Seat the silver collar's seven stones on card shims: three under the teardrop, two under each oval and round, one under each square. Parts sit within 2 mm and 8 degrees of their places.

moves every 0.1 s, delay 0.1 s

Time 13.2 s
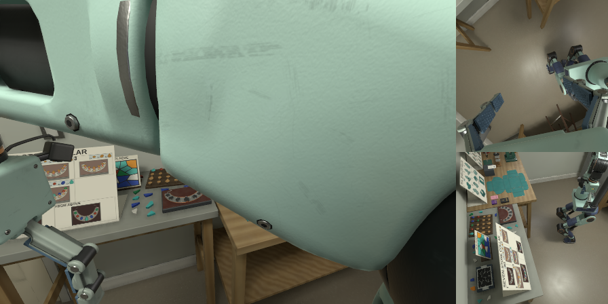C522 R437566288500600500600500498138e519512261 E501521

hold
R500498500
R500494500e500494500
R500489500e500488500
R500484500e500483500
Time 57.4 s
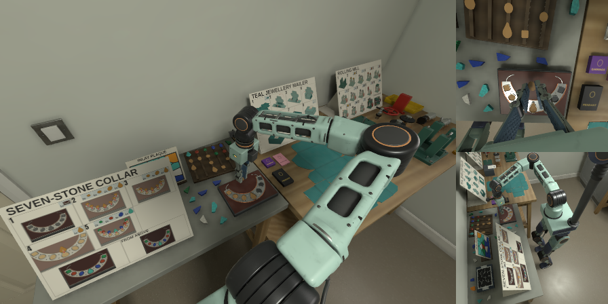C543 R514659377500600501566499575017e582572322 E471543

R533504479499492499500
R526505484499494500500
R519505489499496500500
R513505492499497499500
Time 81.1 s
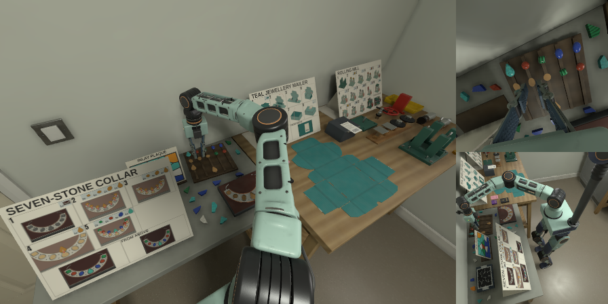C543 R461663418500600500595500532024e524581357 E471543

R500501500
hold
hold
hold
R500505500e502506500
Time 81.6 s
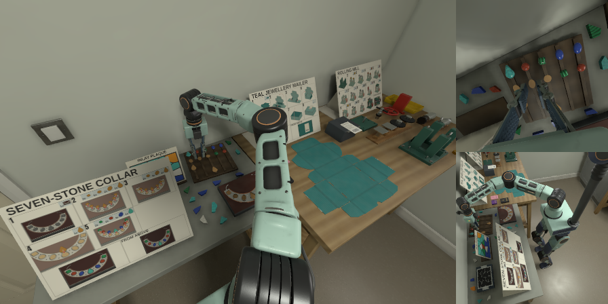C543 R461663418500600500595500531024e524581357 E471543

R500510500
R500511500
R500507500
R500504500
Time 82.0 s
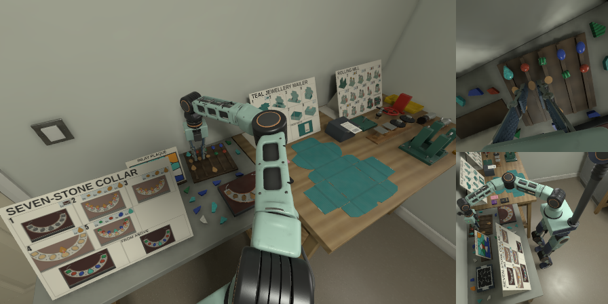C543 R461667418500600500595500531024e524584358 E471543

hold
hold
R500500500500500500492
hold
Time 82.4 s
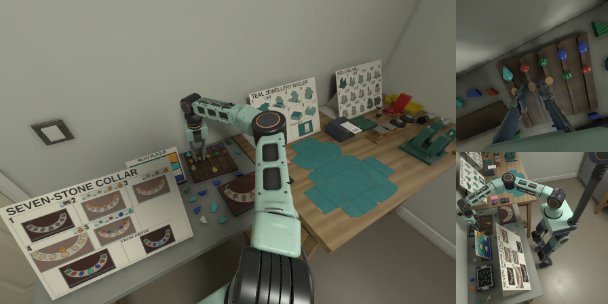C543 R461668418500600500595500531021e524584358 E471543

hold
hold
R500499500
R500495500
R501489499
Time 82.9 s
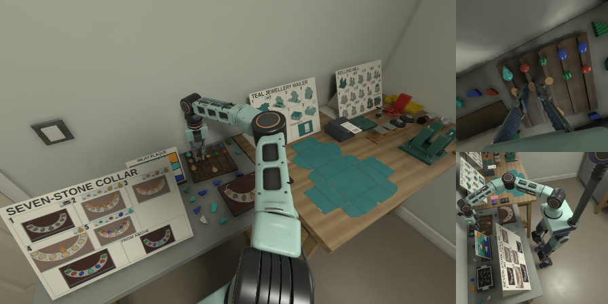C543 R461667418500600500595500531017e524584358 E471543

R505485494500501500500
R510484488500502500500
R518486480500503500500e528489493
R524488471500504500500e538488489
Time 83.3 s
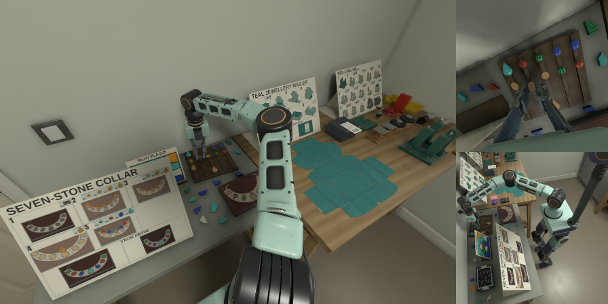C543 R464661414500600501596500529017e532579355 E471543

R530494464499505500500e544487484
R534498460499506500500e546487480
R536501459499506500500e546489477
R537500458499506500500e543489475
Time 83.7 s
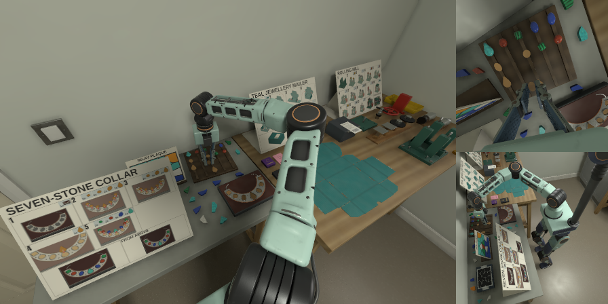C543 R480659395500600501598500521017e552572347 E471543

R536500458498506500500e540489473
R535501458498506500500e538489470
R536501458499506500500e535490468
R536501458499506500500e535492465
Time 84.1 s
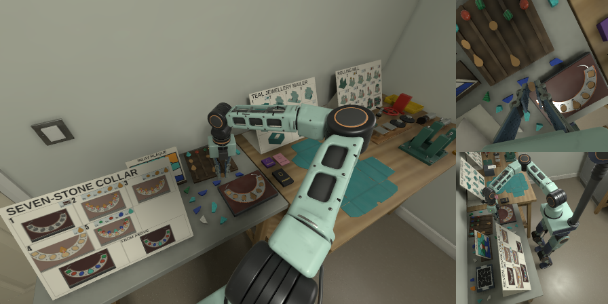C543 R495659377500600501599500512017e570567333 E471543

R532502462499506500500e530494467
R526504469499505500500e522495472
R521505476498504499500e517497478
R516505481499503499500
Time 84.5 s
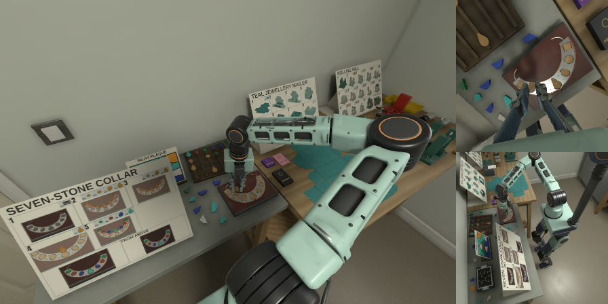C543 R506660364500600501600500504017e581565320 E471543

R510505489499502500500
R506504494
R503503497
R501502499
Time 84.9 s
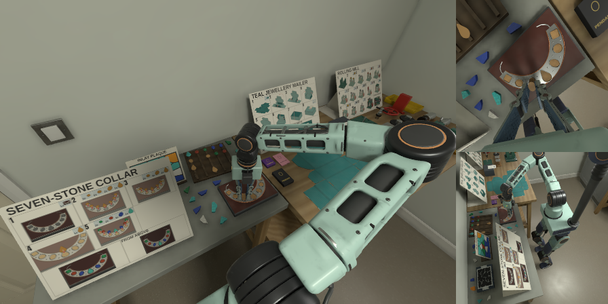C543 R510662359500600500600500502017e583565316 E471543

hold
R500501500
hold
hold
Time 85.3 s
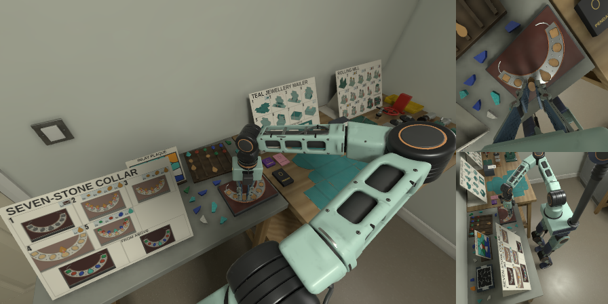C543 R511662359500600500600500502017e583565316 E471543

R500501503
R500502506
R500502504
R501503502
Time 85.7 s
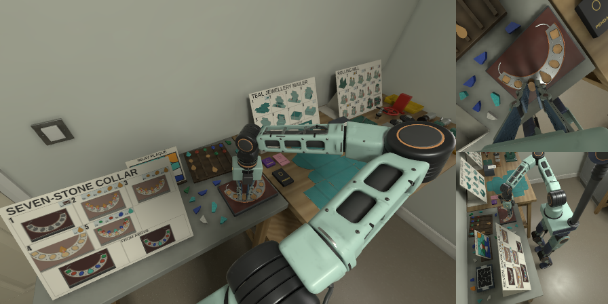C543 R511663360500600500600500502017e583566317 E471543

R501503500
R500502500500500500505
R500501500
hold
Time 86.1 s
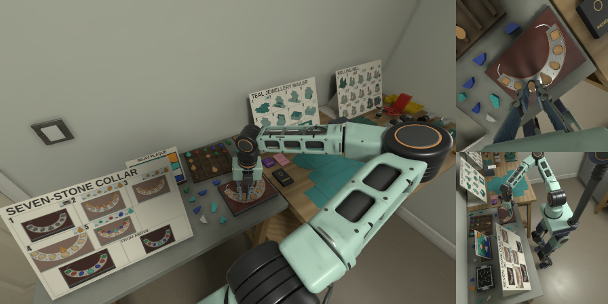C543 R511664360500600500600500502021e583566318 E471543

hold
R500499500
R500496500
R499492501
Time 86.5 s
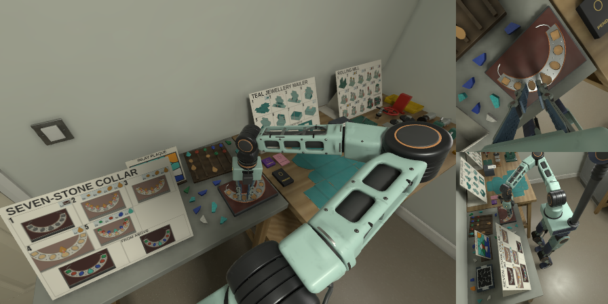C543 R511663361500600500600500502022e583565317 E471543

R496491505500499500500e497499503
R491491511500497500507e493501510
R484493520500494500500e487503519
R477495528500491500500e480504527
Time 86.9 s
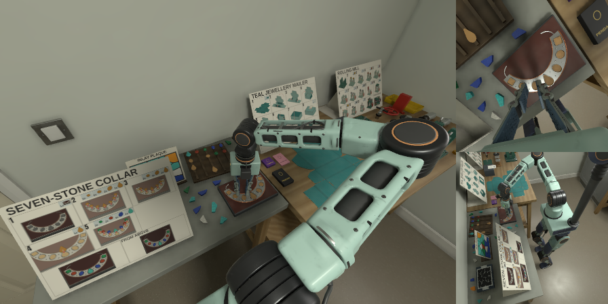C543 R506659367500600500600500509029e580565322 E471543

R473497534500489500500e474507532
R469498539500488500500e470508534
R468500539500488500500e468511533
R468500539501487500500e467512531
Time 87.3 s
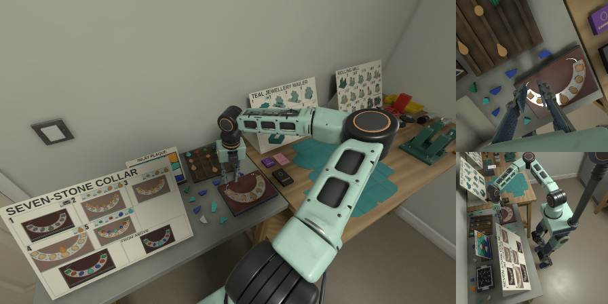C543 R492659384500600499596500527029e567570336 E471543

R473502535501489500500e470511525
R477504530501491500500e473510520
R482506524502493500500e480509514
R486507517502495500500
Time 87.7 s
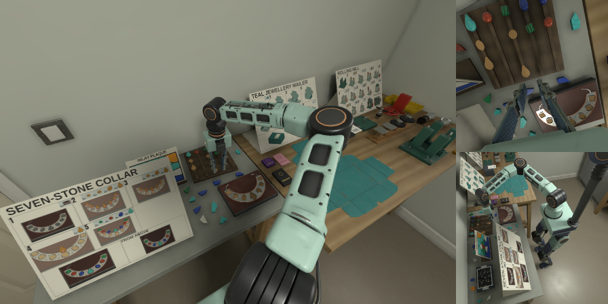C543 R483660395500600499592500539029e554574346 E471543

R491507511501496501500
R495506507
R498504504
R499503501
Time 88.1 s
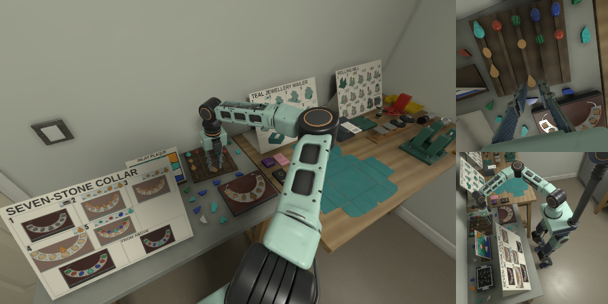C543 R480663399500600500591500542029e551576348 E471543

hold
hold
hold
R500505500
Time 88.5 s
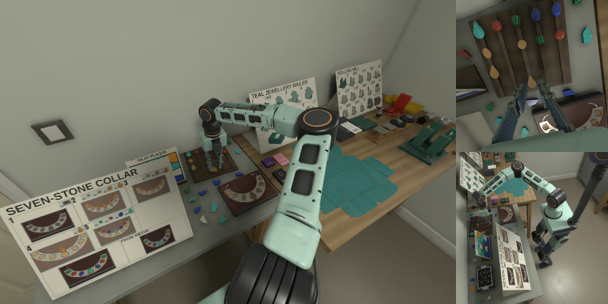C543 R480663399500600500591500542029e551577348 E471543

R500510499
R500510499
R500507500
hold
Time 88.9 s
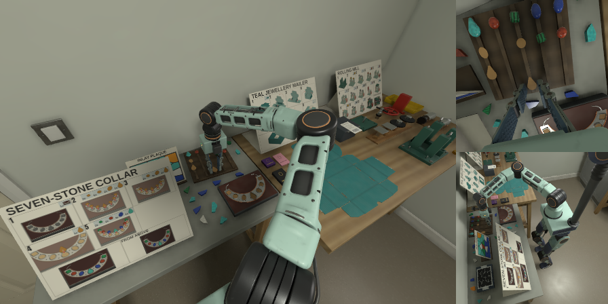C543 R480667399500600500591500542029e551578349 E471543

R500501500
R500500500500500500492
hold
hold
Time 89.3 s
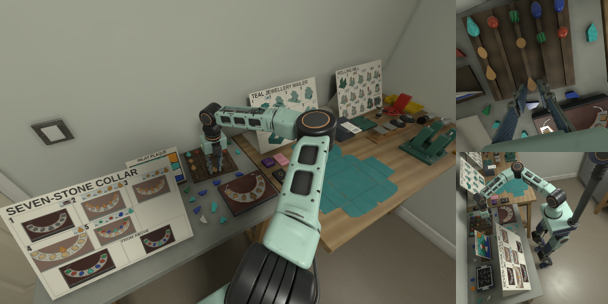C543 R480668399500600500591500542022e551578349 E471543

hold
R500499500500500500497
R500495500
R501490499500500500496e501497499
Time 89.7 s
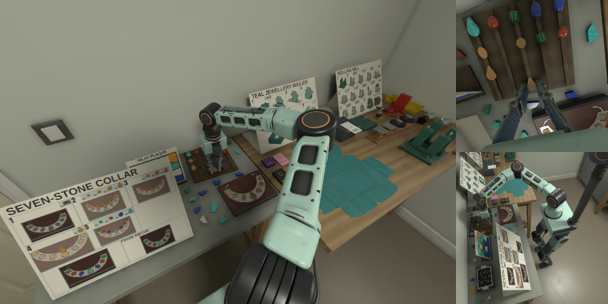C543 R480667399500600500591500542021e551578349 E471543

R504486496500500499509e507494495
R509484491e510491493
R517486484500499500500e519489487
R524489478e526490482
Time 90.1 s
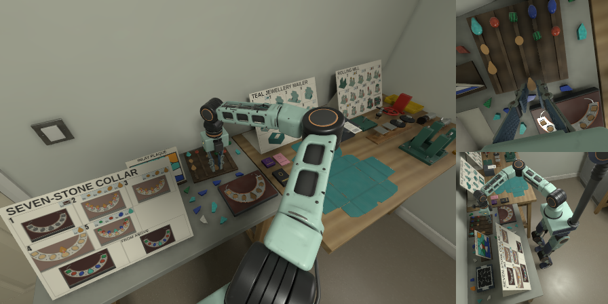C543 R485660395500600501591500542022e556574345 E471543

R530494473499499500500e530490478
R532499470499498500500e532493475
R534501469e533496472
R535500468499499500500e530494470
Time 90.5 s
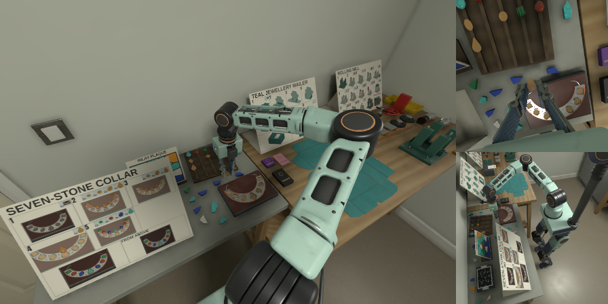C543 R500659380499600501590500544022e571571333 E471543

R534500469499499499500e529494468
R533501469499498499500e527496467
R530502472e523497469
R526503477499499500500e518498473
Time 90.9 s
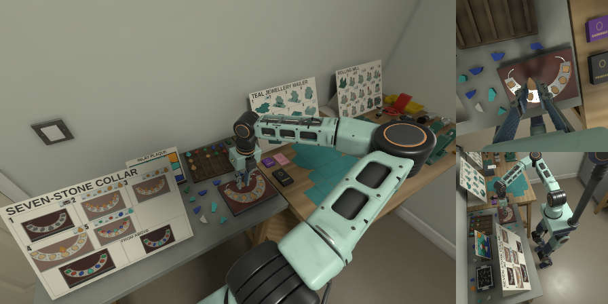C543 R514659367500600501589500546022e583568318 E471543

R520505482e513499479
R515506486e510501484
R510505491e506502490
R505504495
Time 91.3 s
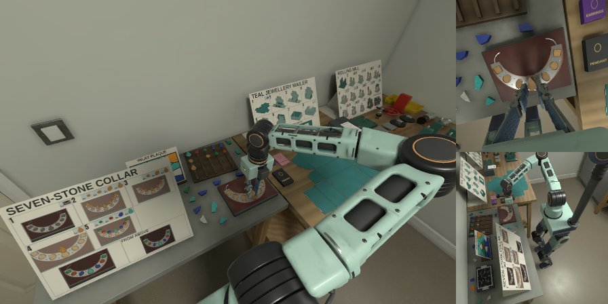C543 R520661362500600500589500547022e588568310 E471543

R502503498
R501502500
R500501500
R500500500500499500500
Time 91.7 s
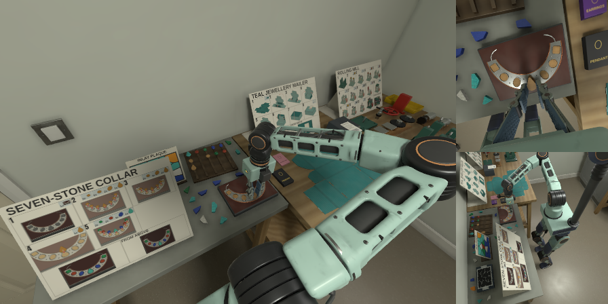C543 R520662361500600500589500547022e589569310 E471543

R500500500
hold
hold
R500502500
R500504501
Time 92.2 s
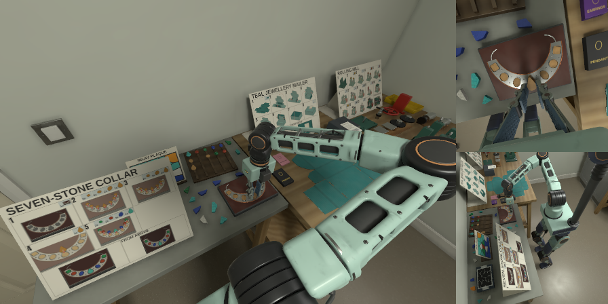C543 R520662361500600500588500547022e589569310 E471543

R500504501500499500500
R500503500500499500510
R500501500500500500505
hold
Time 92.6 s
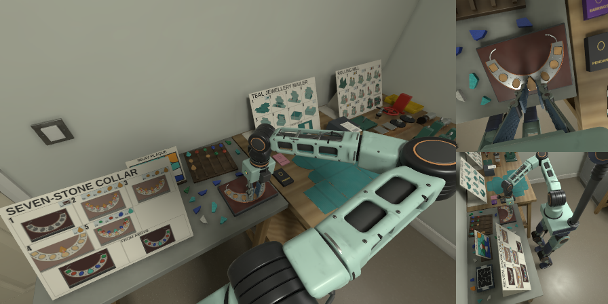C543 R520664362500600500588500548027e589569310 E471543

hold
hold
R501496500
R500492500
R494491504
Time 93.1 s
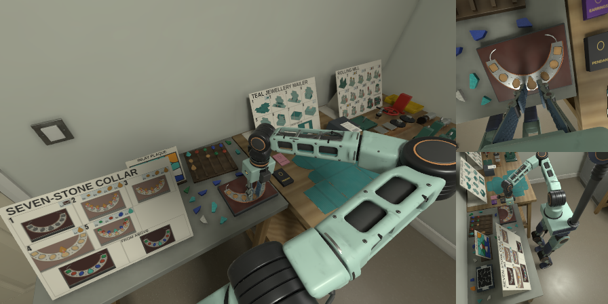C543 R521662362500600500588500548027e588568310 E471543

R487492509e492499513
R478494516500499500500e486502524
R470495522500498500500e480503532
R463497528e472503539
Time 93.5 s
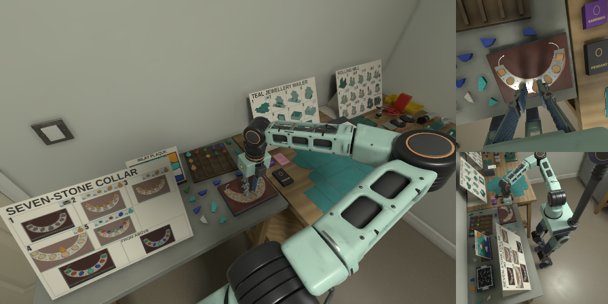C543 R512659368500600500587500549027e582568320 E471543

R458499531500498500500e467505541
R457500532e466507538
R457500532501498500500e464507535
R457500532501498500500e460506533
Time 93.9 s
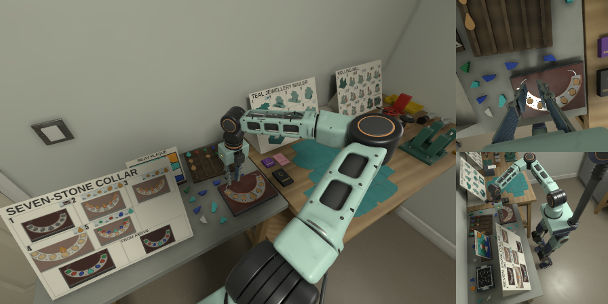C543 R493659382500600499586500551027e566571337 E471543

R457500532501498501500e460507529
R457500532501498501500e459508526
R458499532e457509524
R458499532501498500500e455508521
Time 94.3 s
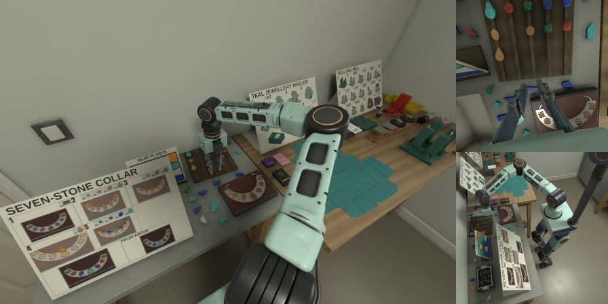C543 R476659395500600499584500554027e547575350 E471543

R458500532e453509518
R462503528502498501500e458510514
R468505524e462511511
R475506520501499500500
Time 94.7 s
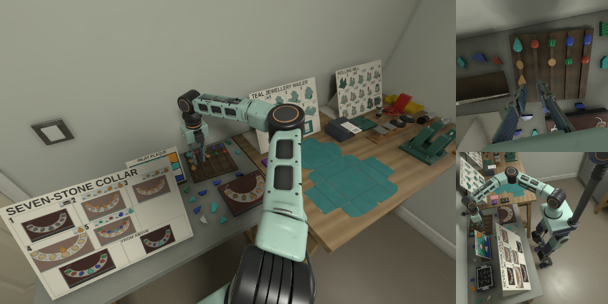C543 R457660409500600499583500556027e527579357 E471543

R481507515
R488507510
R494506506
R498504503
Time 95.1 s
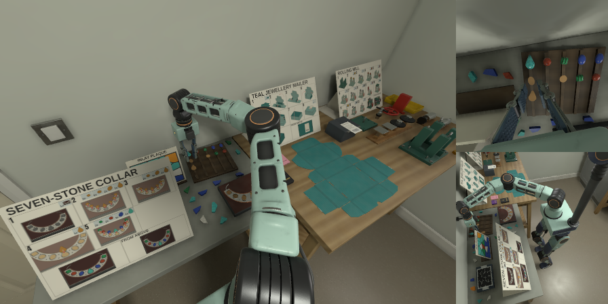C543 R451663413501600499583500556027e518582358 E471543

R499503501501499501500
hold
hold
hold
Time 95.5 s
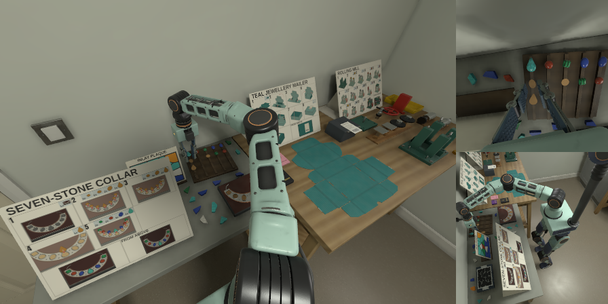C543 R451663413500600500582500557027e519582358 E471543

R501505500500501500500
R501510500
R501511500
R500507500
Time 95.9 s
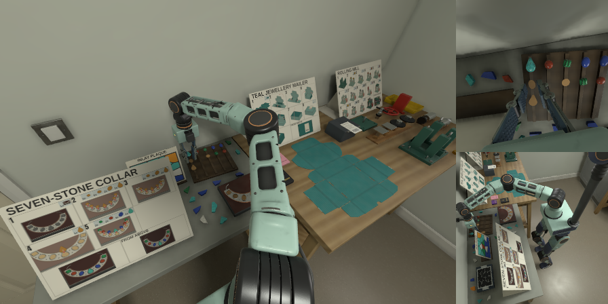C543 R451666413500600500583500556027e519584358 E471543

R500504500
hold
hold
R500500500500500500489
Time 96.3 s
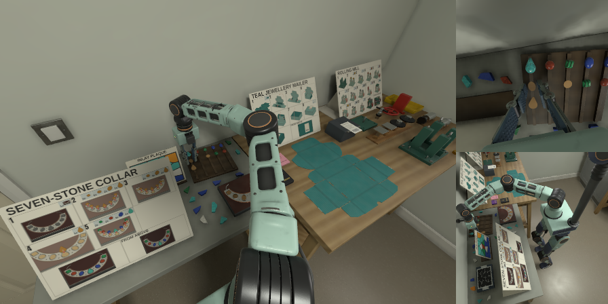C543 R451668413500600500583500556027e519584358 E471543

hold
hold
hold
R500499500
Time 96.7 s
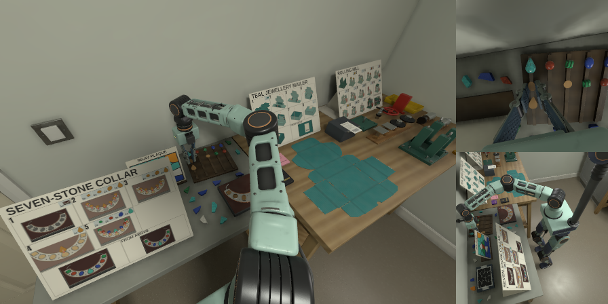C543 R451668413500600500583500556017e519584358 E471543

R500494500
R501489499
R506486496e508493499
R513485492500498500500e518491497
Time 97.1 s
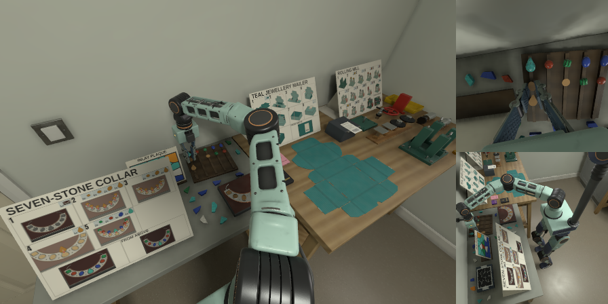C543 R452664413500600500583500556017e521582358 E471543

R524486487500497500500e531490494
R533489481500496500500e540489491
R541494477500494500500e547490487
R545498474499494500500e548492484
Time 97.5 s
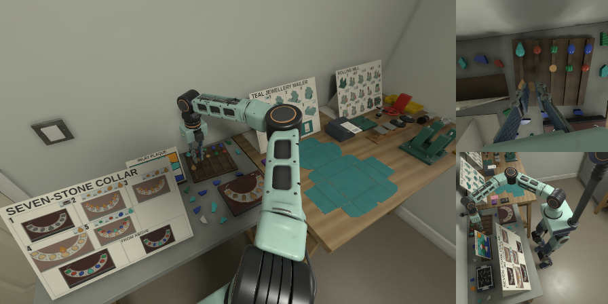C543 R468659403500600501578499563017e538577354 E471543

R547500472499494499500e548493480
R549501471499493499500e547493477
R548501471499493500500e545494474
R548500472499493500500e543495471
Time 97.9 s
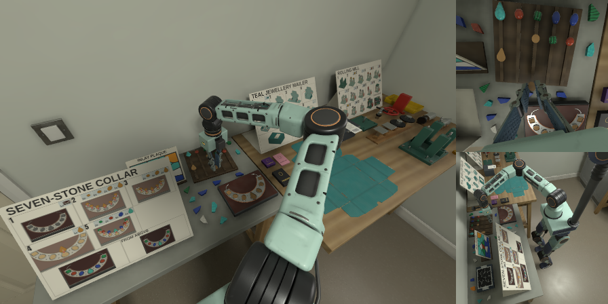C543 R489659391500600502571499570017e559574343 E471543

R547500472498494499500e541497469
R549501471498494499500e539496466
R548501472499493500500e537495462
R547501472499493500500e534496460
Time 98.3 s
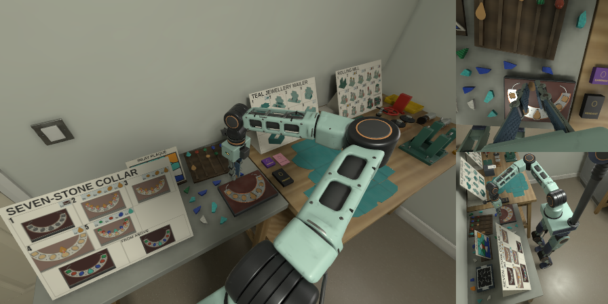C543 R510659378499600501564500577017e577572327 E471543

R542501475499494499500e528499464
R535503480499495499500e521501470
R527505484e515500476
R521506487499498500500e511501481
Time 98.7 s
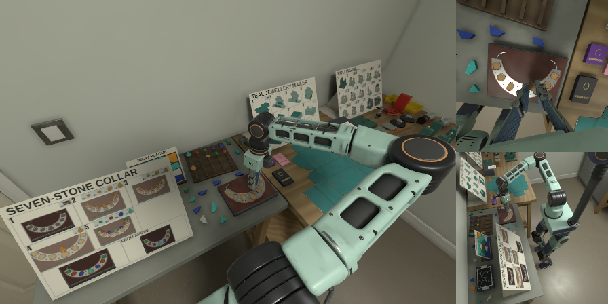C543 R524660370500600501559500581017e588572312 E471543

R514505492499498499500e507502489
R508504496
R503503499
R501502499
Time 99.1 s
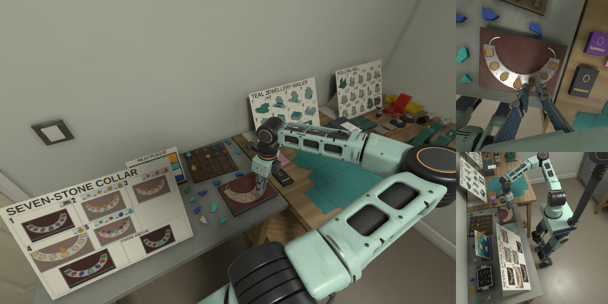C543 R528662368500600500558500582017e590573309 E471543

R500501500500499500500
hold
hold
R498501503
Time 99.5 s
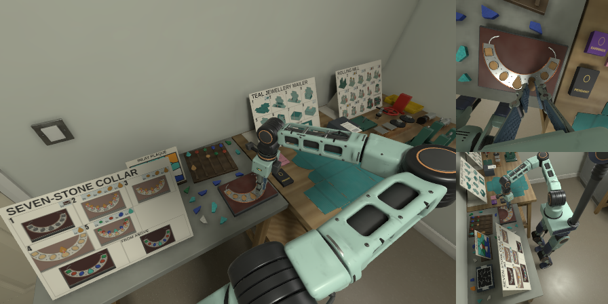C543 R528662368500600500557500582017e590573309 E471543

R497502505
R498503503
R500503501
R500503500
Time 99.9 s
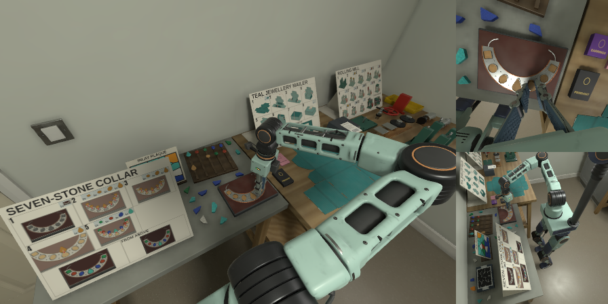C543 R527663369500600500557500582017e590573310 E471543

R499503500500501500505
hold
R500500500
hold
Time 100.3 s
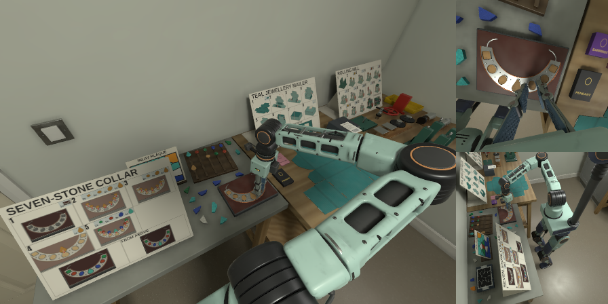C543 R527664369500600500558500582022e589573311 E471543

R500499500
R500495500
R499492501
R495491505500501500500
R489492510500503500504e493500512
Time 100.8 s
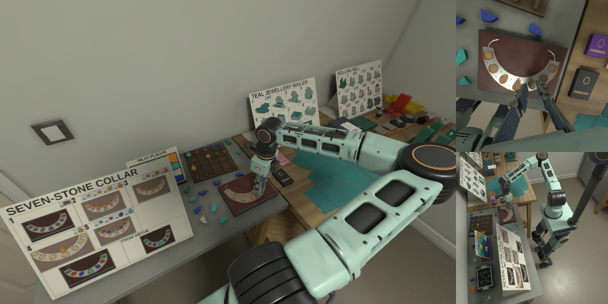C543 R526662370500600500558500582022e589572311 E471543

R480493518500506500500e487501522
R472494526500508500500e480501531
R465497533500510500500e472501538
R461499537500511500500e468504540
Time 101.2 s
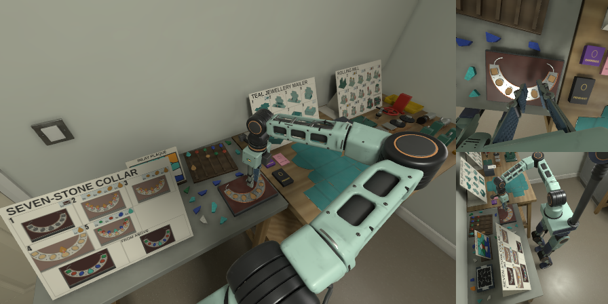C543 R515659381500600500567500574026e580572324 E471543

R460499538501511501500e464504539
R460500537501511501500e463504535
R459500537501512500500e459505534
R459500538501512500500e458508531
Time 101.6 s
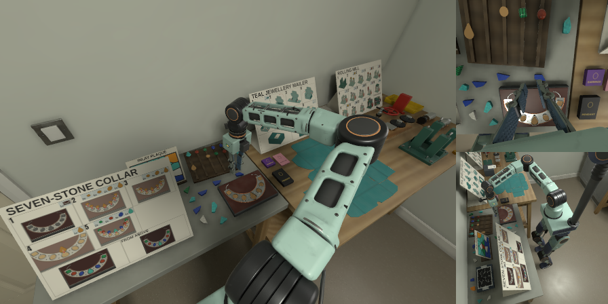C543 R499659395500600499578501563026e562574341 E471543

R460500538501512501500e456507528
R462501537501511501500e455507524
R465502533502510500500e457508520
R470505529502509500500e461509516
